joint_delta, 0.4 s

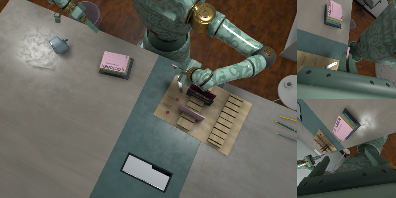R joints 86 65 -48 122 -89 103 -138, 415 -189 986, -12 62 -77, -28 -77 -57, 110. L joints 105 92 -78 128 -71 98 -69, 345 267 963, -19 -69 -70, -93 -10 36, 4. Torso joints 181. Base. Camera 765 429 1991, -20 -17 -96, -59 81 -2

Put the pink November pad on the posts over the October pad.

R501500501500501501500500 L487289415420606367676496 T499 B500500500
